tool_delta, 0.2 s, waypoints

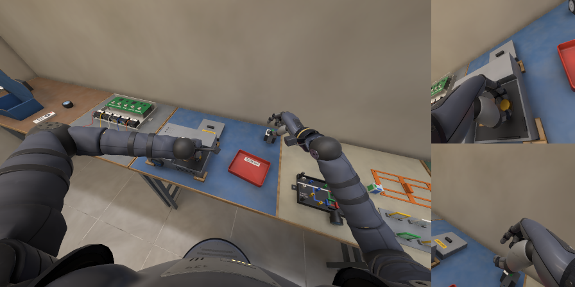R 223 408 432, -38 77 52, 4 -55 84, 16, tips 15 25 125, 15 68 126, 6 44 75, -10 40 66, -22 39 59. L -79 551 378, 1 100 0, -4 0 -100, 17, tips 15 -30 124, 24 -63 125, 6 -62 125, -10 -43 56, -22 -42 51. Base. Head 4 50. Camera 631, 0 77 64, 100 0 0

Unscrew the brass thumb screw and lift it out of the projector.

R499500501500501500501t500500500i500500500m500500500r500500500l500500500 L500499501501499445486t502486496i499507498m499506497r500501500l501502502 B500500500
